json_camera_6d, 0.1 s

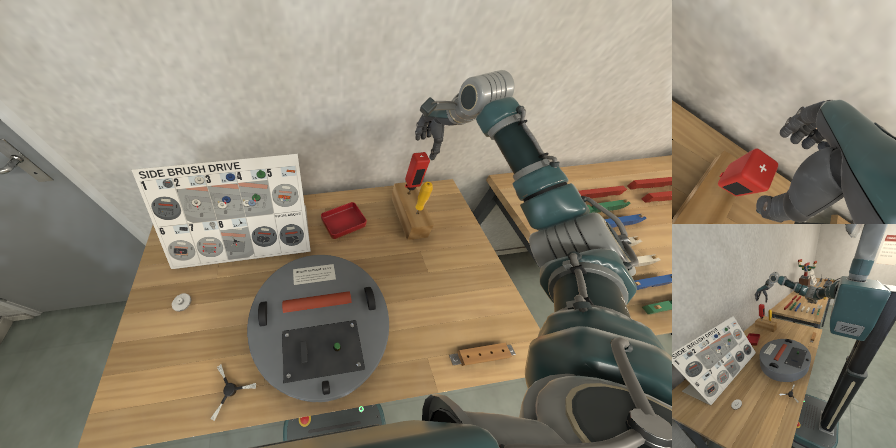R 249 -217 712, 0 58 81, -21 -80 57, 70, tips 15 5 124, 21 89 126, 4 90 125, -12 90 122, -28 91 108. Base. Camera 1492, 0 -59 -81
{"arm": {"position": [0.249, -0.217, 0.712], "rotation": [-0.978, 0.167, -0.122, -0.207, -0.796, 0.568], "gripper": 0.070, "thumb": [0.015, 0.005, 0.124], "index": [0.021, 0.089, 0.126], "middle": [0.004, 0.090, 0.125], "ring": [-0.012, 0.090, 0.122], "little": [-0.028, 0.091, 0.108]}, "base": [0.000, 0.000, 0.000]}

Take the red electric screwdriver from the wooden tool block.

{"arm": {"position": [0.249, -0.217, 0.711], "rotation": [-0.978, 0.167, -0.122, -0.207, -0.796, 0.569], "gripper": 0.070, "thumb": [0.015, 0.005, 0.125], "index": [0.021, 0.089, 0.126], "middle": [0.004, 0.089, 0.125], "ring": [-0.012, 0.090, 0.122], "little": [-0.028, 0.091, 0.108]}, "base": [0.000, 0.000, 0.000]}
